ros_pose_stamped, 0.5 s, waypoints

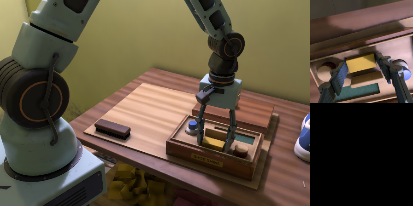R 450 -133 78, 0 -1 -100, -29 96 0, 67. Base. Camera -156 -484 592, 62 60 -50, 69 -72 0
pose: {position: {x: 0.4499, y: -0.1328, z: 0.0783}, orientation: {x: 0.149, y: -0.989, z: 0.003, w: 0.002}}
gripper: {position: 0.0668}
base: {forward: 0.0000, left: 0.0000, turn_left: 0.000}

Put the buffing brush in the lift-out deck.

pose: {position: {x: 0.4481, y: -0.1288, z: 0.0979}, orientation: {x: 0.149, y: -0.989, z: 0.003, w: 0.002}}
gripper: {position: 0.0669}
